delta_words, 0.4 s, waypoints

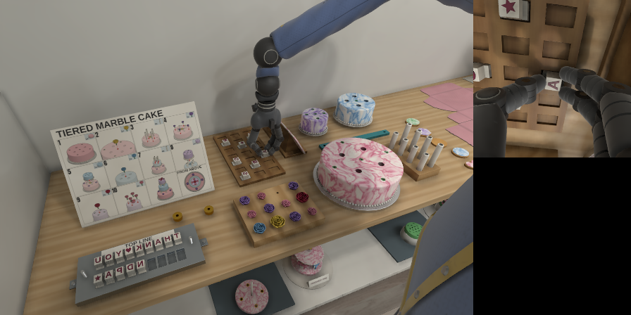R 80 673 860, -1 100 -1, 91 1 40, 17, tips 0 -20 178, 15 19 178, -15 20 179. Camera 1563, -2 64 77, 100 3 0

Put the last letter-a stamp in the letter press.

R left 2 up 17 near 1 close 16t500506498i500498499m500496499
